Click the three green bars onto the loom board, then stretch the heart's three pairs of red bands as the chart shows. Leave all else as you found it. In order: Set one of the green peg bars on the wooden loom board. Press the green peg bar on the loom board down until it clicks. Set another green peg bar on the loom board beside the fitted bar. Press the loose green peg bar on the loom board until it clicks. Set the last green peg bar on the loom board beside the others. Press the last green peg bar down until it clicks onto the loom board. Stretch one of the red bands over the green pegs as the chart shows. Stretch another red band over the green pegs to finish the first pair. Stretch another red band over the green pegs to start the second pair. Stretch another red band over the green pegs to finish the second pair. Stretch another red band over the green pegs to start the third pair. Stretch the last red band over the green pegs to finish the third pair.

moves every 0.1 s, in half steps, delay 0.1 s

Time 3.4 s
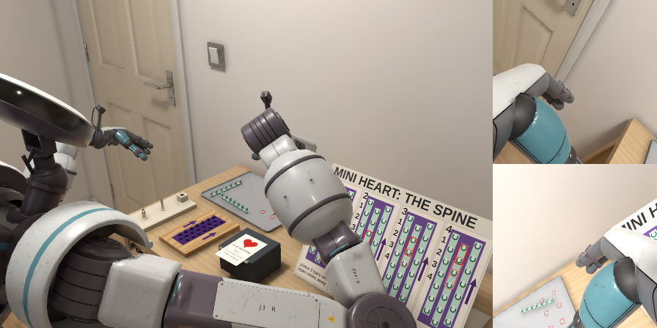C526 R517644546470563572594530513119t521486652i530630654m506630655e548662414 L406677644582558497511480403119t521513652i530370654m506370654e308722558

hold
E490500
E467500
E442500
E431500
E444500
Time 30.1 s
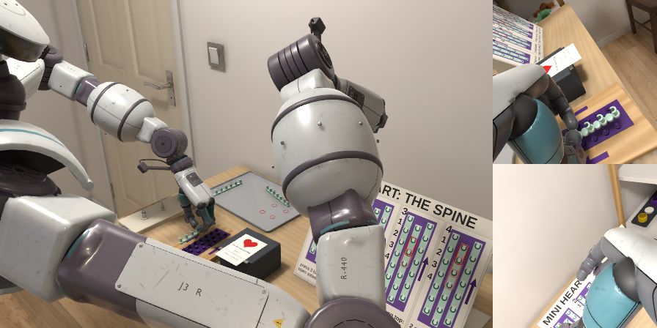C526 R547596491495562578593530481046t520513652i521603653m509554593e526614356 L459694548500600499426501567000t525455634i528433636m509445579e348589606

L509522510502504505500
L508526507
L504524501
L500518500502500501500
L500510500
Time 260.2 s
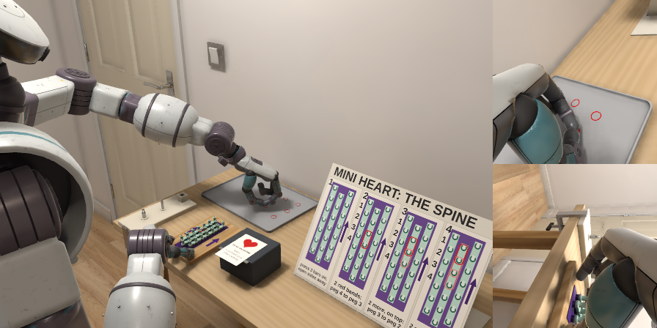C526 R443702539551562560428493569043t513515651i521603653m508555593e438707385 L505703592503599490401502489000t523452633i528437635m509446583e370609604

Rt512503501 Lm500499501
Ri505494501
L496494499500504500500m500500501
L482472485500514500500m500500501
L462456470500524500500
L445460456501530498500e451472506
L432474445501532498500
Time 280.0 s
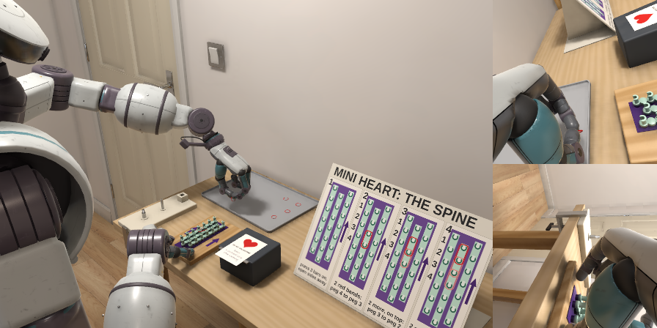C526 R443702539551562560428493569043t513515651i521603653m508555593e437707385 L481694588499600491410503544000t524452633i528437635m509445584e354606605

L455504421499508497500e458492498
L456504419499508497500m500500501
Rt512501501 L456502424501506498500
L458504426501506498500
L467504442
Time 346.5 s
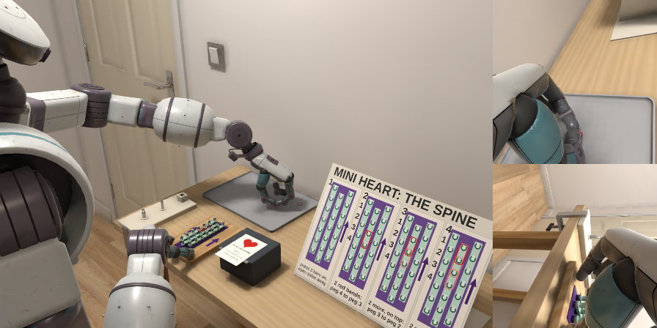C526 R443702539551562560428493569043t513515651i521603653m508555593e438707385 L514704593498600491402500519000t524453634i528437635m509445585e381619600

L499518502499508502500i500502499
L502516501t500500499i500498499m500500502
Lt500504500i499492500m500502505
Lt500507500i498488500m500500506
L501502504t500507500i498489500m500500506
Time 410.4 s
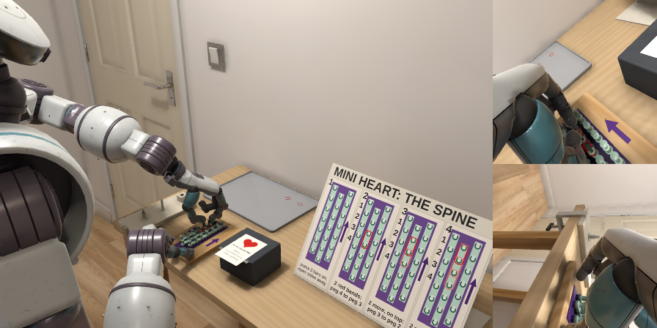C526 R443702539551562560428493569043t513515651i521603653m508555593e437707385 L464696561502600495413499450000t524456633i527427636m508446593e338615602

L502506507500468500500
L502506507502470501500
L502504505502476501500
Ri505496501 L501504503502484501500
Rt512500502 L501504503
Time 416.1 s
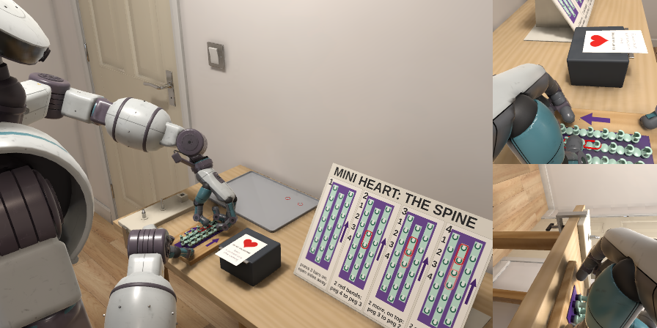C526 R443702539551562560427493568043t513515651i521603653m508555593e438707385 L467701558475592468406486531010t524463633i526420635m508446593e350612604

hold
hold
L503502503
L504502506
L506502506501500498500
hold
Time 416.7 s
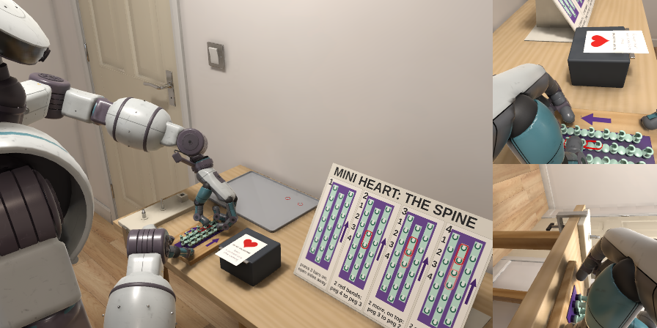C526 R443702539551562560428493569043t513516652i521603653m508555593e438707385 L467701559476592468406486531011t524464634i526420635m508446593e350612604

L503504503
Rt513500501
hold
hold
L503504503
Ri506495501 L505504504499500502500t500499499
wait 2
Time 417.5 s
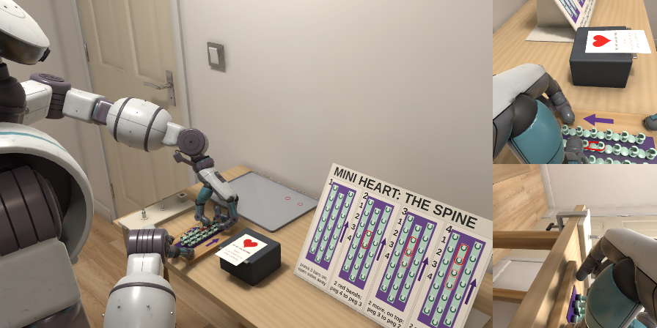C526 R443702539551562560428493569043t513515652i521603653m508555593e438707385 L468701559476592469406486531011t524464633i526420635m508446593e351612604

Rt512499501i505495501
hold
hold
Lt500499500
Rt512500500i505496500
L504502501
hold
Rt512500501
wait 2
L503502503
L503500503
hold
Rt512501502 L501500503t499498499
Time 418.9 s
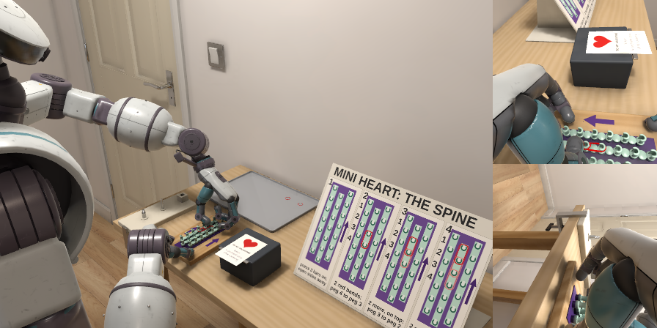C526 R443702539551562560428493569043t513515651i522603653m508555593e438707385 L468701559476592469406486531011t524464633i526420635m508446593e351612604

hold
Rt512501501 L501500503
Lt500499499
Ri504496501
hold
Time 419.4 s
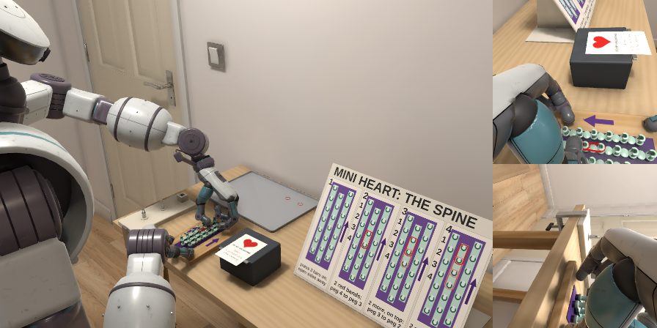C526 R443702539551562560428493569043t513515651i522603653m508555593e437707385 L468701559476592469406486531010t524463633i526420635m508446593e351612604

hold
hold
L501500503498500499500
hold
Rt511500501 L499500502
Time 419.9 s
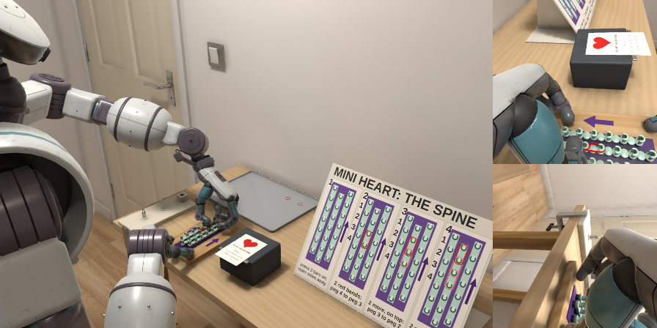C526 R443702539551562560427493568043t513515651i521603653m508555593e438707385 L468700559476592468406486531010t524463633i526420635m508446593e351612604

L499500502500500500500
L501500503t500501500
Lt500501501
hold
L501502503
hold
Ri505496500
L501502503t500501500i499499501
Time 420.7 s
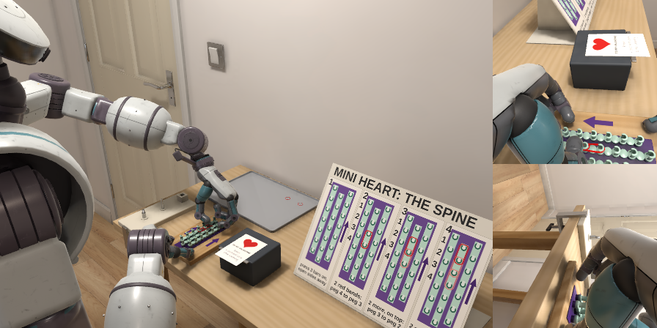C526 R443702539551562560427493569043t513515651i521603653m508555593e438707385 L468700559476592468406487531011t524464633i526420635m508446593e350612604

L501498503501494503500t500505500i499496500
L499492502504486508500i499495500
L497492501504478512500
L497496501506474515500
L499500504506476515500
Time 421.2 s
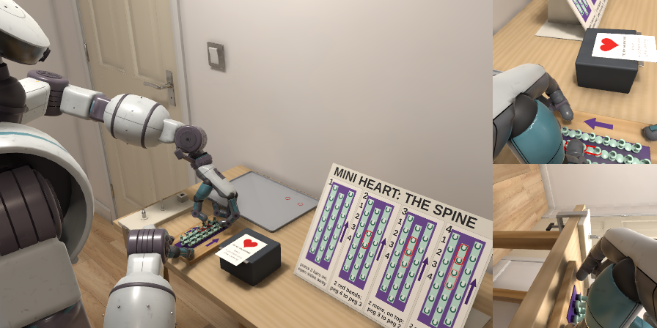C526 R443702539551562560428493569043t513515651i521603653m508555593e438707385 L467698559475591468404480519018t524469633i525415635m508446593e350610605

L499502502506480513500
Ri505495501 L501504503504488508500
L501502503
hold
L501502503500500500500
hold
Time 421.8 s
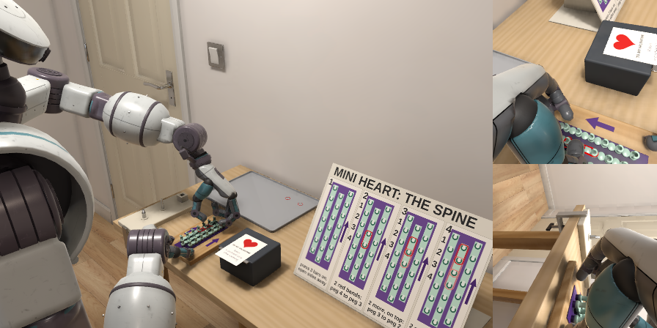C526 R443702539551562560428493569043t513515651i521603653m508555593e438707385 L467698559472590467404473506018t524469633i525414635m508446593e350608605

hold
L506508502
L509514503
L509516505
L506514506
L504510506
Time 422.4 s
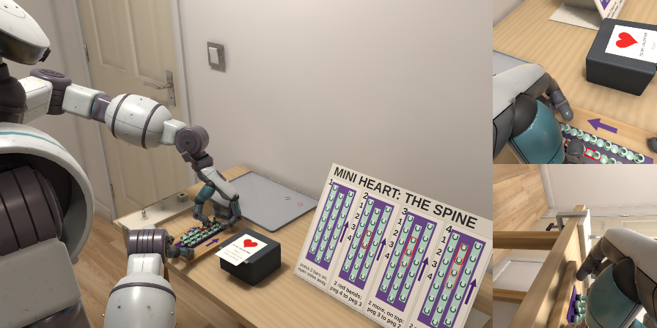C526 R443702539551562560428493569043t513515651i521603653m508555593e438707385 L468700559472590467404472506018t524469633i525414635m508446593e352609605

Rt511501501i505495501 L503510503e508496501
L501508503
L501506503
hold
hold
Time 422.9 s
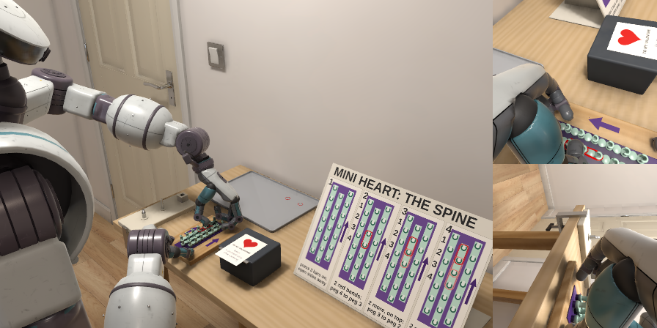C526 R443702539551562560428493569043t513515651i521603653m508555593e438707385 L468701560472590467404473506018t524469633i525414635m508446593e353609605

L501504503
Rt512501502
hold
L499506502
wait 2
Rt511500501 L500506500502508501500
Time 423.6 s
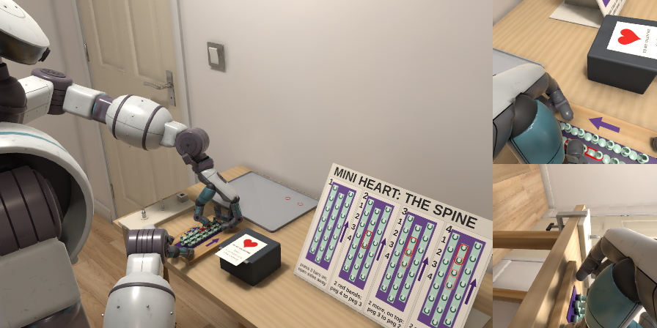C526 R443702538551562560428493569043t513516652i521603653m508555593e437707385 L468701560472590468404473506018t524469633i525414635m508446593e352609605

L501506498503514499500
Rt511500500 L503506499501512498500
L503506503
Rt511499500
Ri506496501 L502504505
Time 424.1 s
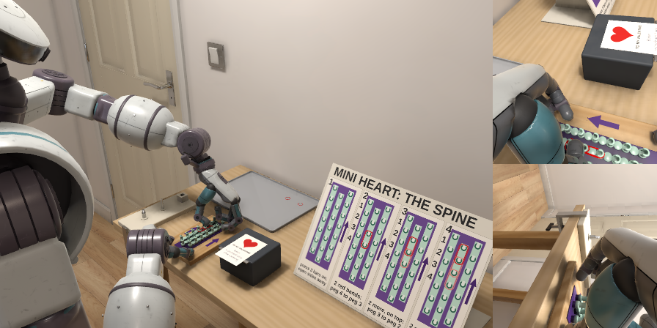C526 R443702539551562560428493569043t513515651i521603653m508555593e437707385 L468702560472591471404474513018t524469633i525414635m508446592e354609605

Rt511500501
Ri506496500
hold
hold
L503502503
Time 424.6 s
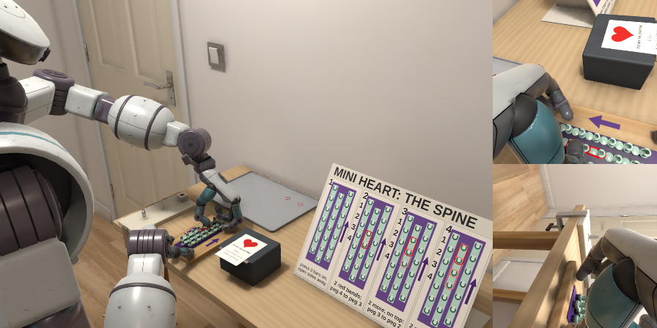C526 R443702539551562560428493569043t513515651i521603653m508555593e438707385 L469702560471591471404474513018t524469633i525414635m508446593e354609605

Lm500500501
L503502503
hold
Ri505495501
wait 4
L501502503
hold
Ri505495501
hold
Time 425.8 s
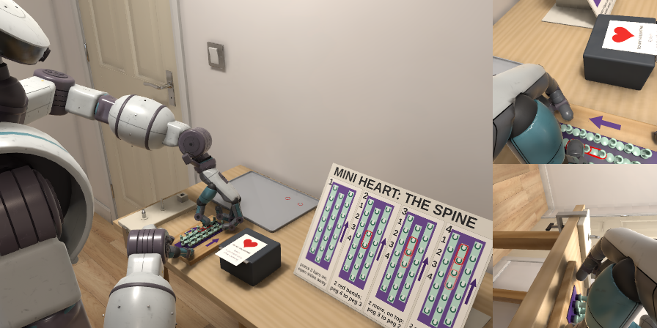C526 R443702539551562560428493569043t513515651i521603653m508555593e438707385 L469701560471591471404474513018t524469633i525414635m508446593e354609605

hold
L503502503
Rt511501501
hold
Ri505496501 Lm500500499
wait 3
L501500503
hold
L503500503
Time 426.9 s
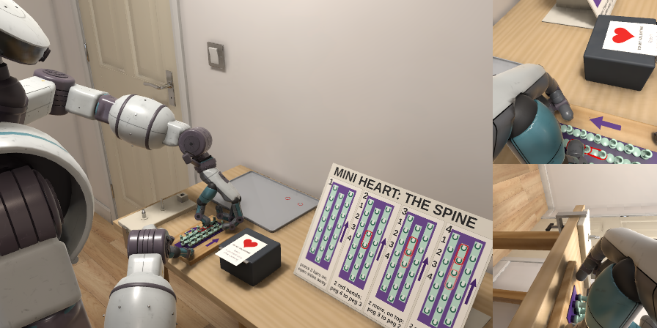C526 R443702539551562560428493569043t513515651i521603653m508555593e438707385 L469701560471591471404474513018t524469634i525414635m508446593e354609605

hold
hold
Ri505496500 L501502503
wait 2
Rt511501502
hold
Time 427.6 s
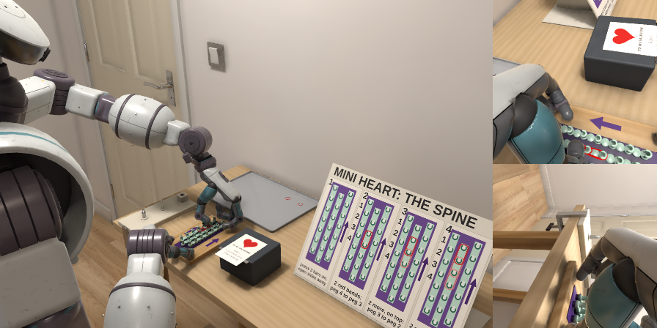C526 R443702539551562560428493569043t513515651i521603653m508555593e438707385 L469701560471591471404474513018t524469634i525414635m508446593e354609605

L501502503
hold
Rt511500501 L503500503
hold
Ri505495501
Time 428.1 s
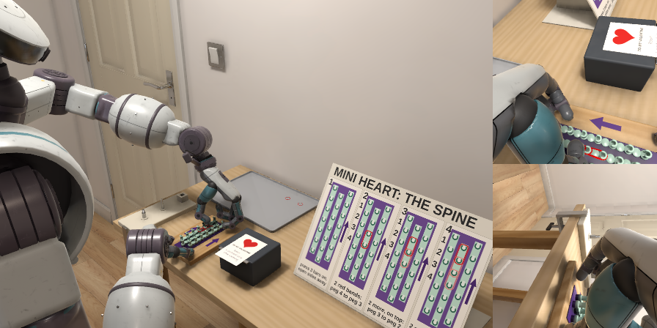C526 R443702539551562559428493569043t513516652i521603653m508555593e437707385 L469700560471591471404474513018t524469634i525414635m508446593e354609605

hold
Rt510500500
Rt510499500
L499494502503500499500
L495482502506502494500
L492478504513504486500
L490488505520506479500
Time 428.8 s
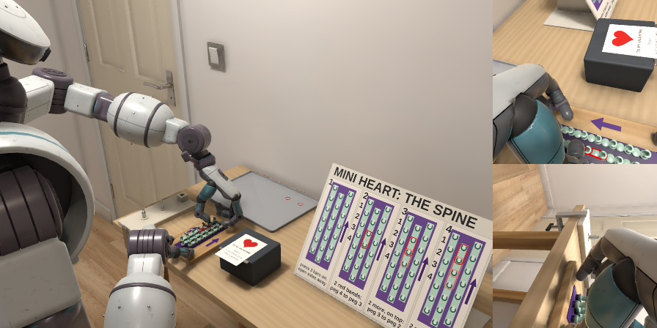C526 R443702539551562560428493569043t513515651i521603653m508555593e438707385 L469698560473592473404476513018t524469634i525414635m508446593e352608605

L488496504522506478500
L486498504523506476500
L486498504523506476500
L486500504525506477500
L488500504525506477500e460500493
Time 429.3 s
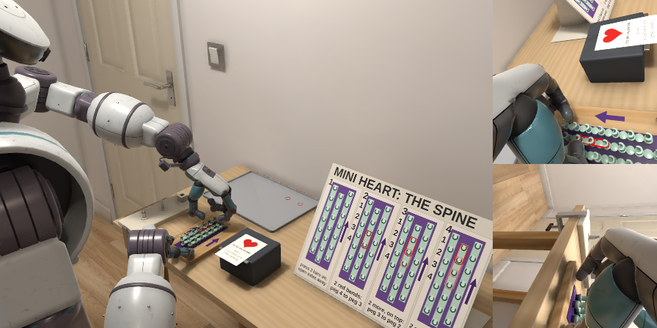C526 R443702539551562560428493569043t513515651i521603653m508555593e438707385 L466696562493600494401494515018t524469634i525414635m508446593e340606604

L488502504524508474500e456500491
Rt510500502 L487502506524508474500
L485502506523506476500
L485502506525506477500
L488504504526508475500
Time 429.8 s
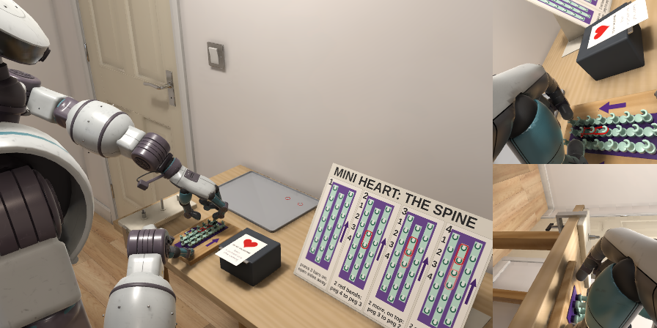C526 R443702539551562560428493569043t513515652i521603653m508555593e437707385 L463695564516597517403513522018t524469634i525414635m508446593e329608601

L489504507524508474500
L487504506523506476500
Rt510500500 L487506506522506478500
L492508504519506481500
L496514505513504487500
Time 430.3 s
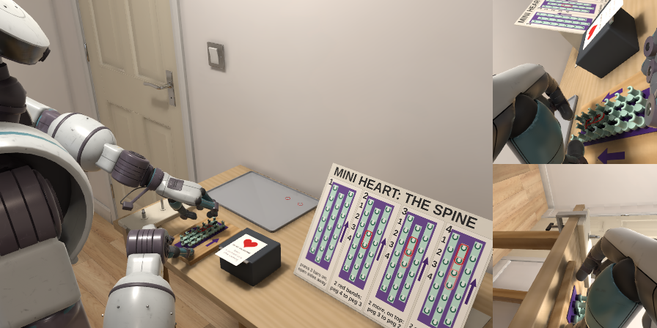C526 R443702539551562560428493569043t513515652i521603653m508555593e437707385 L461695565539585535410528533018t524469634i525414635m508446593e318612598

Rt510500501 L498520506
L501520504
L501512503
L501506503
hold
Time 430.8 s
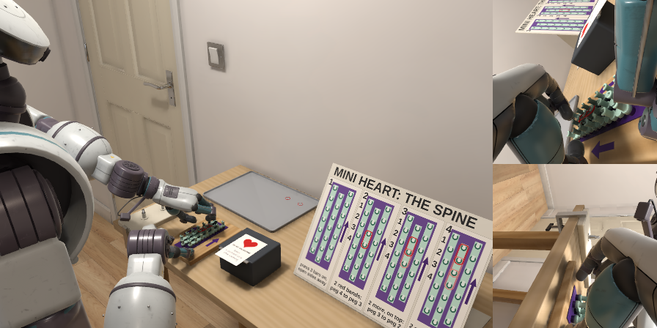C526 R443702539551562560428493569043t513515651i521603653m508555593e438707385 L460698565544581539412531536018t524469634i525414635m508446593e316614596

Ri505496500
L503504503
L503508503
L501510503
L501510503
Ri505496501 L501508503
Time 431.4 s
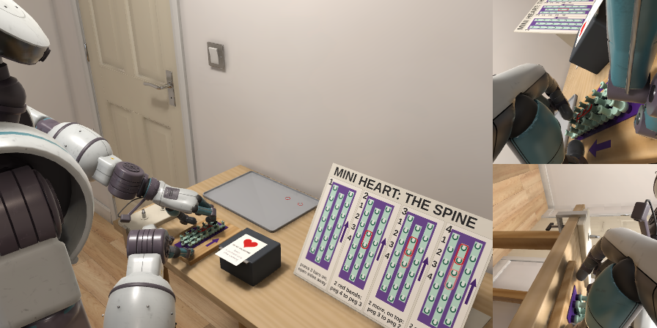C526 R443702539551562560428493569043t513515651i521603653m508555593e437707385 L460699565544581539412531536018t524469634i525414635m508446593e317615596

L501506503
hold
Li500501500
Ri505495501 L501502503
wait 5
Rt511500501 L506500502
L509498499
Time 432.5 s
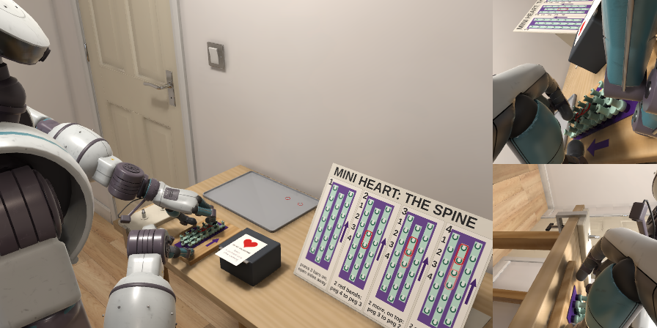C526 R443702539551562560428493569043t513515651i521603653m508555593e437707385 L460700565544581539412531536018t524469633i525415635m508446593e317615596

L504502499
L502504501
L500506500
hold
L499506502500500500500
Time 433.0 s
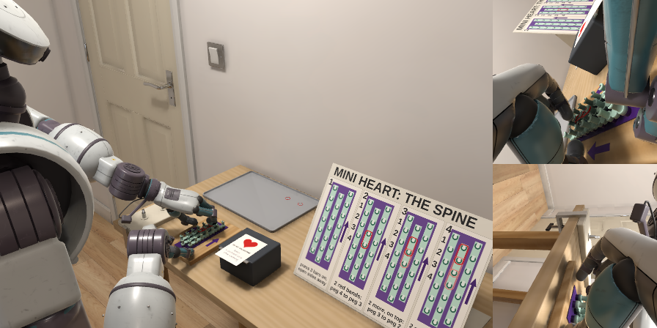C526 R443702539551562560428493569043t513515651i521603653m508555593e438707385 L461699565544581539412531536018t524469633i525415635m508446593e317616596

hold
L501504503
Li500499501
hold
hold
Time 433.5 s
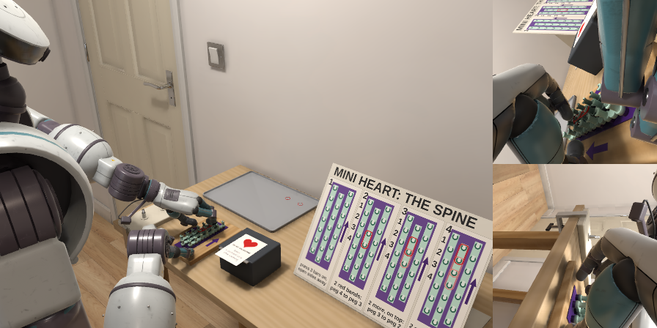C526 R443702539551562560428493569043t513515651i521603653m508555593e438707385 L460700564545581539412531536018t524469633i525415635m508446593e317616596

L499504502
L500506500
L500506500
L500506500
hold
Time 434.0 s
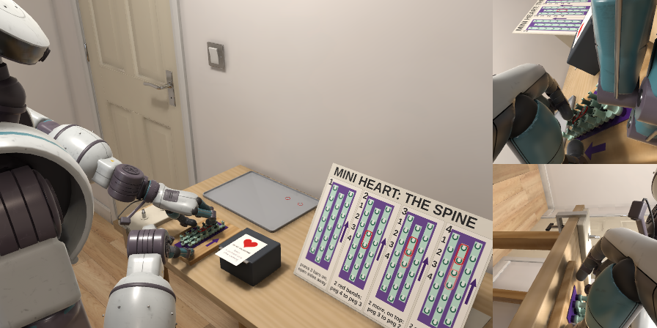C526 R443702539551562560428493569043t513515651i521603653m508555593e438707385 L460700564545581539412531536018t524469633i525415636m508446593e317616596

hold
Li500500499
L501504503
hold
hold
hold
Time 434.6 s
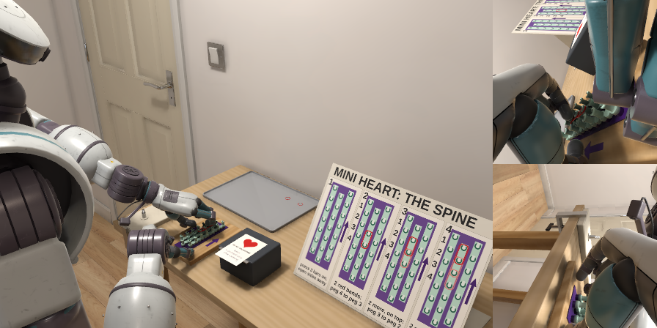C526 R443702539551562560428493569043t513515651i521603653m508555593e438707385 L460701564545581539412531536018t524469633i525415635m508446593e317616596

L500502500
L498502499
L498502499
hold
hold
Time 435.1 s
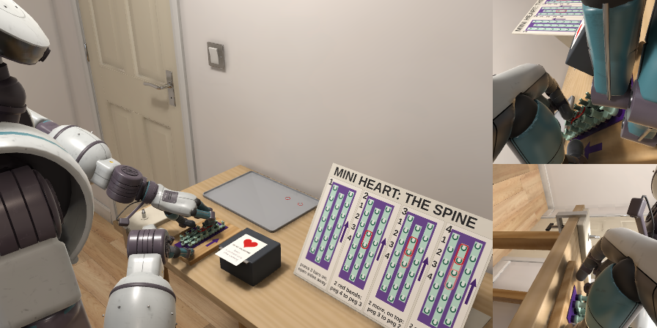C526 R443702539551562560428493569043t513515651i521603653m508555593e438707385 L459700563545581539412531536018t524469633i525415635m508446593e317616596

hold
L501500503
L501498503
L501496503
L499496502
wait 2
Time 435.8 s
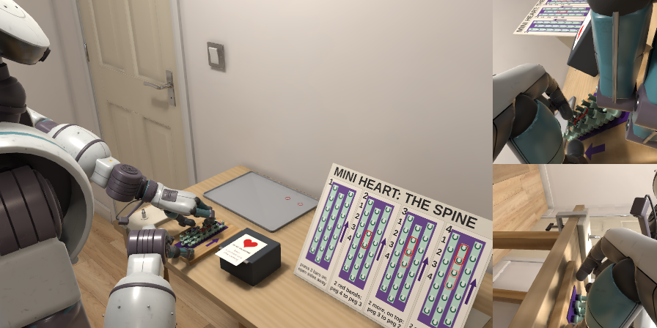C526 R443702539551562560428493569043t513515651i521603653m508555593e438707385 L459699563545581539412531536018t524469633i525415635m508446593e316616596

L503502503
hold
hold
hold
hold
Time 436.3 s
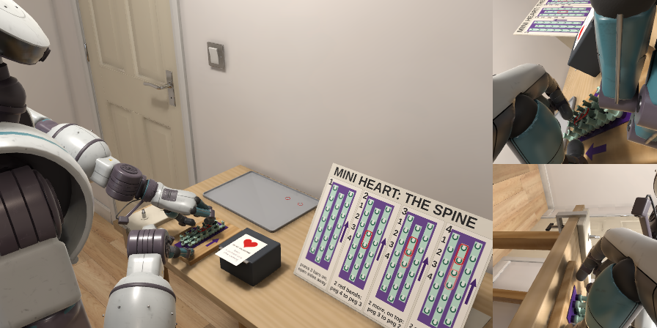C526 R443702539551562560428493569043t513515651i521603653m508555593e438707385 L459699563545581539412531536018t524469633i525415635m508446593e316615596

Ri505496500
hold
hold
hold
L500488500499500502500t500499500
